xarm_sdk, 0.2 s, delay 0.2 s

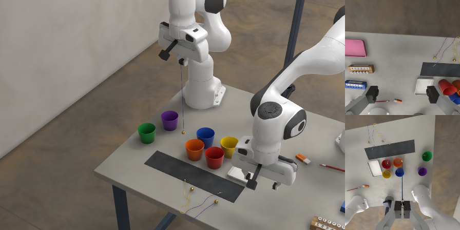R 428 -247 1293, 1 0 -100, -21 -98 0, 4. L 636 149 1076, 0 0 -100, 0 -100 0, 80. Camera 1726 478 2197, -68 -41 -61, -49 87 -3
right.set_servo_cartesian([427.9, -246.6, 1293.1, -179.9, -0.3, -12.0])
right.set_gripper_position(41)
left.set_servo_cartesian([636.3, 148.6, 1075.5, -180.0, 0.0, 0.0])
left.set_gripper_position(850)

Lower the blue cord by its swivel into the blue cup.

right.set_servo_cartesian([357.4, -217.6, 1265.8, -179.9, -0.1, -3.6])
right.set_gripper_position(1)
left.set_servo_cartesian([636.2, 148.6, 1075.7, -180.0, 0.0, 0.0])
